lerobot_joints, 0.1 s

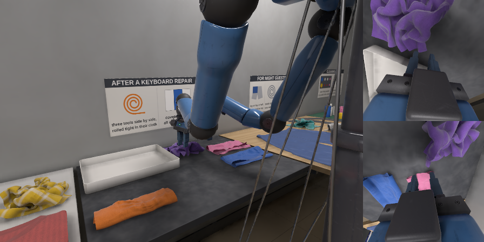R joints -15 19 95 -2 -107 -76, 554 -98 97, 14 0 -99, 99 0 14, 32. L joints -20 27 79 -2 -103 -55, 579 41 77, 8 1 -100, -96 -27 -8, 28. Torso joints 687. Base. Camera -239 523 388, 85 -50 -20, -51 -86 -4
{"right_j1.pos": -14.9, "right_j2.pos": 19.2, "right_j3.pos": 95.4, "right_j4.pos": -2.1, "right_j5.pos": -106.8, "right_j6.pos": -75.6, "right_grip.pos": 34, "left_j1.pos": -20.3, "left_j2.pos": 27.2, "left_j3.pos": 79.4, "left_j4.pos": -2.4, "left_j5.pos": -102.7, "left_j6.pos": -54.7, "left_grip.pos": 30, "t1.pos": 686.8, "forward.pos": 0.0, "left.pos": 0.0, "turn_left.pos": 0.0}

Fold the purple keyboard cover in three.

{"right_j1.pos": -14.7, "right_j2.pos": 18.8, "right_j3.pos": 95.8, "right_j4.pos": -2.1, "right_j5.pos": -106.9, "right_j6.pos": -75.8, "right_grip.pos": 34, "left_j1.pos": -19.8, "left_j2.pos": 29.1, "left_j3.pos": 74.9, "left_j4.pos": -1.7, "left_j5.pos": -101.5, "left_j6.pos": -47.5, "left_grip.pos": 30, "t1.pos": 686.9, "forward.pos": 0.0, "left.pos": 0.0, "turn_left.pos": 0.0}
